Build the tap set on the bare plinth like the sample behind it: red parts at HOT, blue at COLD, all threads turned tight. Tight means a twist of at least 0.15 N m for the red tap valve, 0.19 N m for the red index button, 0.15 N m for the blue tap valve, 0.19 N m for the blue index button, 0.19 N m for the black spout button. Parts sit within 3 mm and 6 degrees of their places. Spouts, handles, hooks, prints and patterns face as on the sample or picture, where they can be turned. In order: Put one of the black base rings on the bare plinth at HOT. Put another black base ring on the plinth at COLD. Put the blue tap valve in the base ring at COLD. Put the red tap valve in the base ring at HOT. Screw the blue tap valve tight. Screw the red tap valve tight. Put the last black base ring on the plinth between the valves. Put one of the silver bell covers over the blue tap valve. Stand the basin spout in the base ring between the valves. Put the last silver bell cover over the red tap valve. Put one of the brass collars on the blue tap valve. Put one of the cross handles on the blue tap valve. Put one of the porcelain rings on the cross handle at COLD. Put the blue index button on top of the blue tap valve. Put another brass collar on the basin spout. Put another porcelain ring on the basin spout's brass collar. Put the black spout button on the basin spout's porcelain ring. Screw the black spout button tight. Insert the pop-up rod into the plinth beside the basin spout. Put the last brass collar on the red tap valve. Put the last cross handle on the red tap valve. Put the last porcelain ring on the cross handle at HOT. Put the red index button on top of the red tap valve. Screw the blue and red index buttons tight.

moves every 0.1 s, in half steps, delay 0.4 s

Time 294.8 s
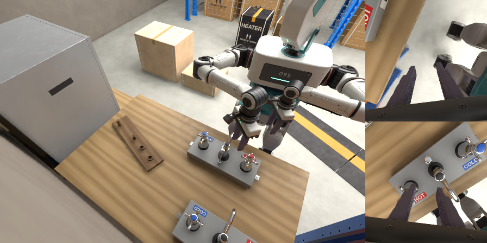C551 R550671357500600499471501596045e516621423 L605693388500600500490500599045e669623348

R422520550502470501500 L436460423499464502500e464478515
R429526545500478500500 L436462423497464500500e455484517
R452530530 L435464422499466502500
R477528515502496501500 L435470422499468502500
R495518503 L441482427499476502500
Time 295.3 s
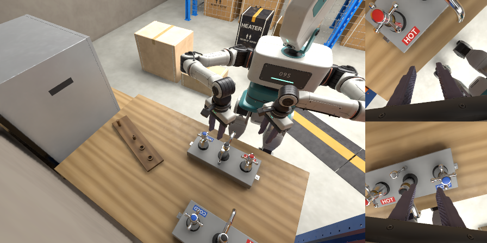C551 R528673371500600500441500581045e503625440 L588682367500600501459499591045e661619350

L449496436497486500500
R500500500500502500500 L467512459497494500500
L483522480
L494516492
hold
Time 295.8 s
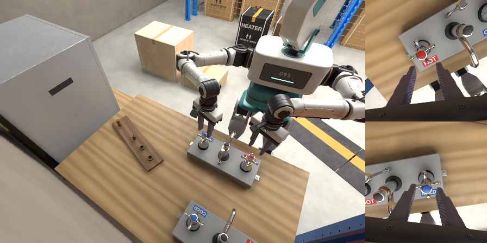C551 R521678376500600500437500578045e500629446 L573675349500600501438499579045e649618355

L500502500
hold
R500502500 L500502500
R500512500 L500510500
R500522503 L500518503
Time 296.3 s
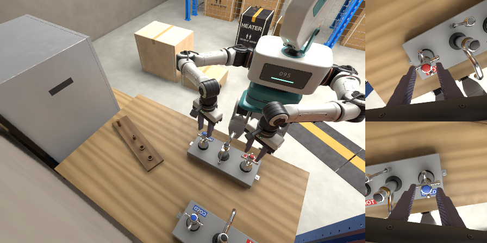C551 R521678376500600500438500578045e500629446 L570678345500600500437500578045e643620358

R500524503 L502520501500498500500
R499520502500498500473 L500516500500498500473
R500512500 L500508500
R500504500500500500500 L499504502
hold
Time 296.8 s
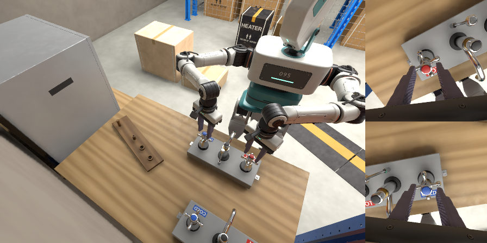C551 R521682376500600500438500578045e499630446 L570682345500600500437500577045e644621357

R500500500 L500500500
hold
hold
hold
R500500500500500500490
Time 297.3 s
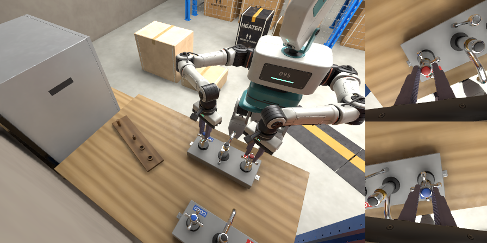C551 R521684376500600500437500578026e499631446 L570683345500600500436500577026e644622357

L500500500500502500490
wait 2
R500500500500536500500 L500500500500540500500
R500500500500572500500 L500500500500574500510
R500500500500594500500e500492503 L500500500500556500509
R500500500500604500500
R500500500500610500500 L500500500500504500500
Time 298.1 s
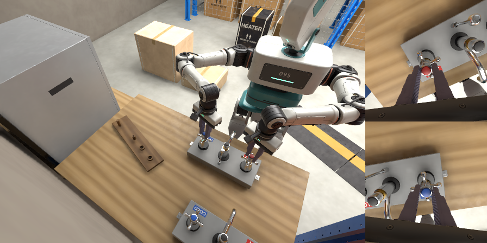C551 R521684376500600500440500580026e499631446 L570683345500600500440500580026e644622357

R500500500500612500500
R500500500500610500500
R499500502500610500500e500490503
R499500502500612500500
R500500500500612500500
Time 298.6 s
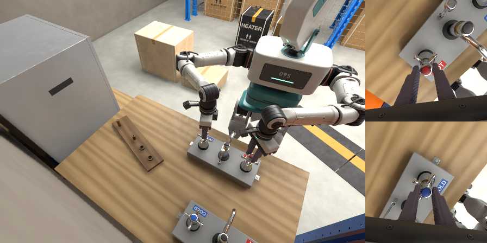C551 R521684376500600500538500592026e499630447 L570683345500600500470500595035e644623356

R500500500500610500500
R500500500501610498500
R500500500501612498500e500492503
R500500500500612500500
R502500501500610500500
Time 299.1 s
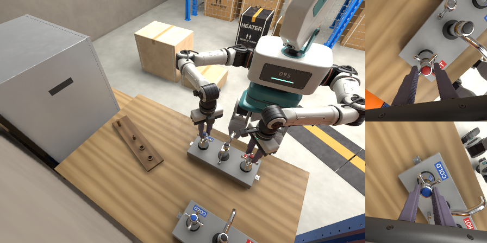C551 R521684376500600500599500514026e499628447 L570683345500600500470500595035e644623356

R500500500500610500500
R500500500500610500500
R500500500500612500500e502490501
R500502500500612500500
R500502500500610500500
